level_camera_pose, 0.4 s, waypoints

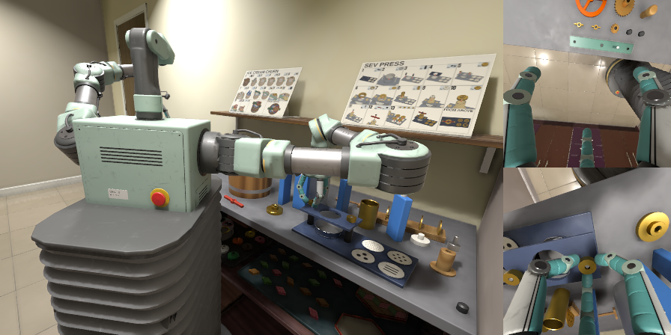R 218 315 701, 0 100 0, -2 0 100, 27, tips 0 -22 146, 19 11 147, -18 11 147. L -485 117 1161, 0 100 0, 99 0 -11, 142, tips 0 82 147, 71 -41 147, -71 -41 147. Base. Camera 1213, 1 28 96, 100 -4 0
R555579425500600500498500600027t500500500i500500500m500500500 L379529540500600500599500489142t500500500i500500500m500500500 B500500500

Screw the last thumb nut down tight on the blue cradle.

R555579425500600500498500600034t500497500i502502500m496502500
